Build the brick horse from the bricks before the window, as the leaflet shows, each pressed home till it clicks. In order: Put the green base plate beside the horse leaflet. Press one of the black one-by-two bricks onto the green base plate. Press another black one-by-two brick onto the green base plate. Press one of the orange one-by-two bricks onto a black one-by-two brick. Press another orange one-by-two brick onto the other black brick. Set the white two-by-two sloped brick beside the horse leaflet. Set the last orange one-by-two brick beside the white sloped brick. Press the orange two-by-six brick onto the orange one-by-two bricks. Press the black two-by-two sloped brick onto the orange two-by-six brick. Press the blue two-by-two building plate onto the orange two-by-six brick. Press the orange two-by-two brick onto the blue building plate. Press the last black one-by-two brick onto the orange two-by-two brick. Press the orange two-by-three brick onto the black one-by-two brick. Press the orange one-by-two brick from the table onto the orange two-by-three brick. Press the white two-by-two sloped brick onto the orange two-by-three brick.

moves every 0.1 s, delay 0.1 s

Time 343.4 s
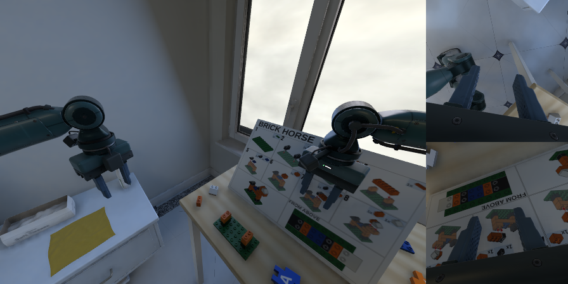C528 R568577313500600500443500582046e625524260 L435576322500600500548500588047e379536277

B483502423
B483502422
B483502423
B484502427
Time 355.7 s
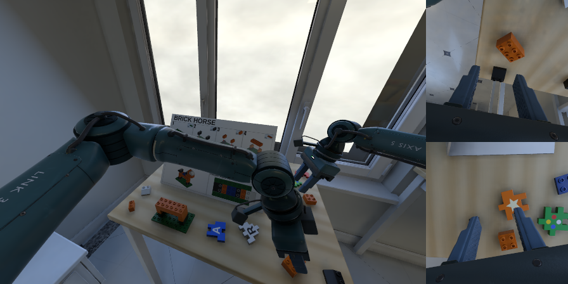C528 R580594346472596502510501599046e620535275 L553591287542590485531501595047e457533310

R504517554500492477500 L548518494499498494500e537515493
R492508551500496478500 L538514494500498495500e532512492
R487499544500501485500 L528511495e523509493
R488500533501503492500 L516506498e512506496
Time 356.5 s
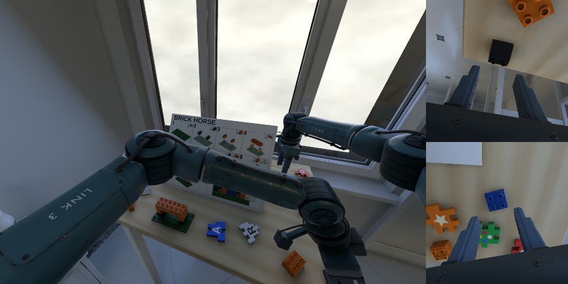C528 R577599372500600499507501600046e590536299 L571598283548587486529500596047e472538307

hold
hold
hold
R496510501500499500500 L498511500
R492520501500497500500 L498521501
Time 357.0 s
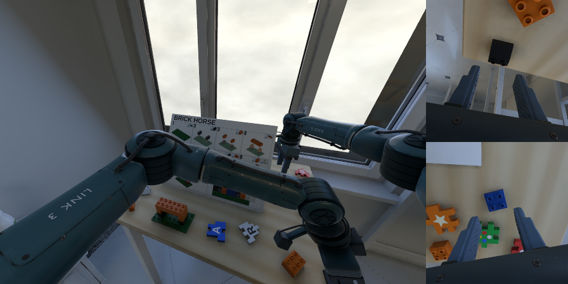C528 R577600372500600500507500600046e590537299 L571598283548587486529500596047e472539307

R493526501 L502524500
R497523500 L507520498
R500516500 L507513497
R500509500 L504508499
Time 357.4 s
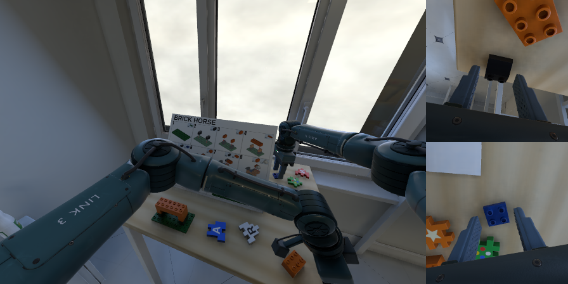C528 R575609372500600500505500600046e589542300 L572608283548587486529500596047e475544306

R500504500 L502503500
L501501500
hold
hold
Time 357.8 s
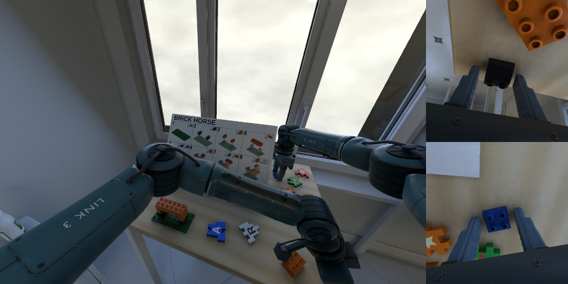C528 R575611372500600500505500600046e589542300 L573609283548587486529500596047e475545306

L500500500499500500460
L500500500500500500460
L500500500500500500460
L500500499500500500463
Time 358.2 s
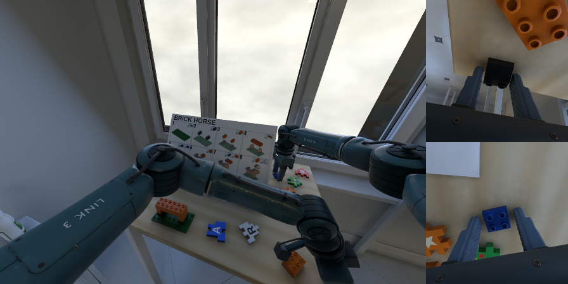C528 R575611372500600500505500600046e589542300 L573609283548587486529500596032e475545306

hold
hold
L499498500e500496501
Re500499499 L498489501e498490501
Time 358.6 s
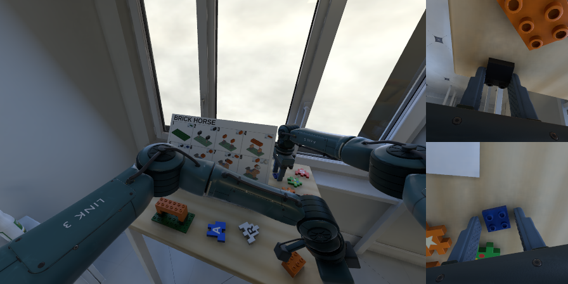C528 R575611372500600500505500600046e589542300 L573609283548587486529500596031e475545306

L496479502
L485475506
L471474512
L457480517
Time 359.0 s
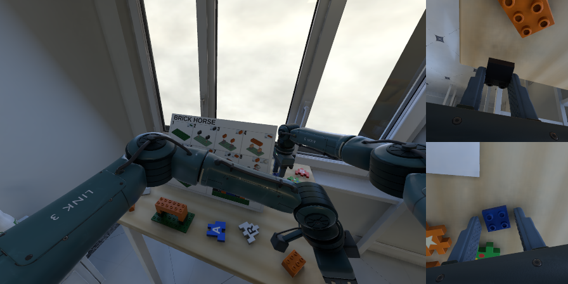C528 R575611372500600500505500600046e589542300 L567599285548586486528500596031e468538308

L448486520499501500500e445491512
L442489522e441492508
L440491523500502501500
L440492522
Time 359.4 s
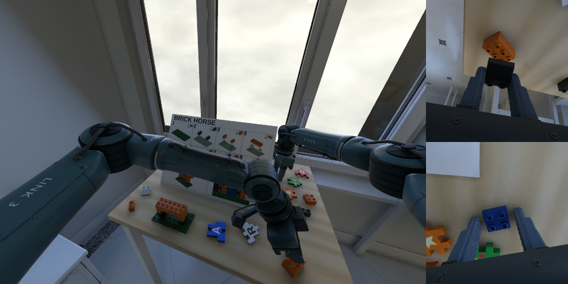C528 R575611372500600500505500600046e589542300 L544593294548586485530500595031e444535312

L440491522
L439492522499501500500e438500488
L440493522
L440492523500501501500
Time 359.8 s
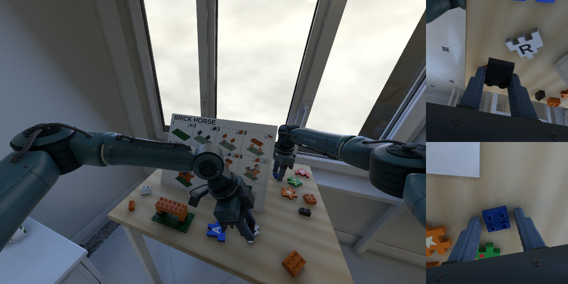C528 R575611372500600500505500600046e589542300 L515589305548586484531500595031e417536307

L440492523500501501500
L441492523e453504474
L440492523499501500500e458502472
L440492523500502500500
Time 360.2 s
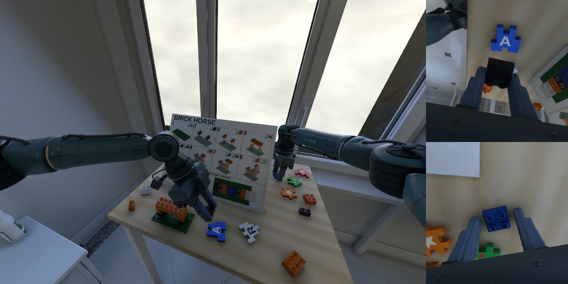C528 R575611372500600500505500600046e589542300 L494586313548586484532500595031e397538296

L440492523
L442492522
L445494521499501501500e479500477
L453500518
